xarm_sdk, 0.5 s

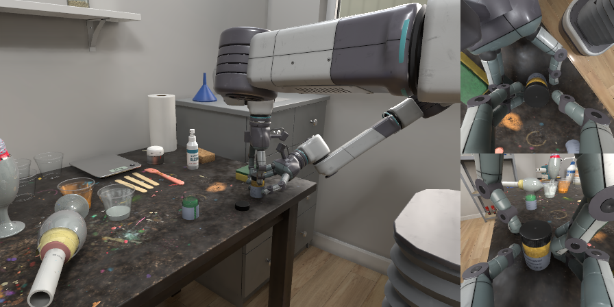R 596 -86 27, 28 88 -37, 95 -31 0, 51, tips 0 -35 145, 12 32 146, -12 33 146. L 597 -81 65, 0 0 -100, -72 70 0, 45, tips 0 32 145, 12 -31 146, -12 -30 146. Camera 87 656 404, 61 -73 -29, -76 -64 2
right.set_servo_cartesian([596.0, -85.7, 26.8, -179.9, -68.0, 72.0])
right.set_gripper_position(341)
right.move_thumb(0.0, -35.1, 145.3)
right.move_index(11.5, 32.2, 146.1)
right.move_middle(-11.5, 33.0, 145.5)
left.set_servo_cartesian([596.9, -81.5, 65.0, 179.9, 0.0, -134.3])
left.set_gripper_position(306)
left.move_thumb(0.0, 31.9, 145.1)
left.move_index(11.5, -30.9, 146.5)
left.move_middle(-11.5, -30.3, 146.1)

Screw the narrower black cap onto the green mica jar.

right.set_servo_cartesian([595.7, -89.0, 27.5, -179.9, -68.0, 71.9])
right.set_gripper_position(381)
right.move_thumb(0.0, -37.8, 145.0)
right.move_index(11.5, 35.8, 146.0)
right.move_middle(-11.5, 36.0, 146.5)
left.set_servo_cartesian([596.9, -81.9, 71.7, 180.0, 0.0, -134.3])
left.set_gripper_position(329)
left.move_thumb(0.0, 34.1, 145.1)
left.move_index(11.5, -32.2, 146.4)
left.move_middle(-11.5, -31.8, 146.1)
